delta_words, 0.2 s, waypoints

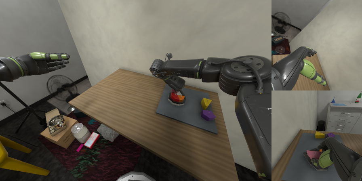R 268 356 473, 35 81 47, 79 1 -61, 13, tips 15 26 124, 15 64 125, 7 45 63, -10 42 56, -22 41 51. L -300 129 388, 78 9 62, 62 -23 -75, 96, tips 15 12 123, 21 -106 124, 4 -106 125, -13 -107 122, -28 -104 102. Base. Camera 456, 0 63 77, 100 1 0

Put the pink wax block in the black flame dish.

R right 1 away 1 tipaway 0 close 13t502514496i502487497m500500500r500500500l501499501 L right 0 tipaway 0 B500500500
